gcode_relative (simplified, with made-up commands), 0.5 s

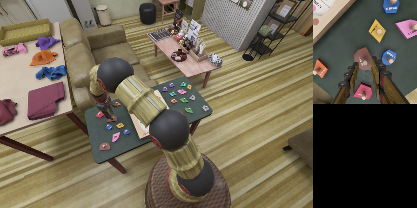R 649 185 72, 0 0 -100, -71 71 0, 28. Base. Camera 42 159 966, 48 -29 -83, -50 -87 1

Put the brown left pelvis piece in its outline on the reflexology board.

G91 G1 X0.2 Y0.4 Z-30.1 A-0.1 B0.2 C0.0 S21.3
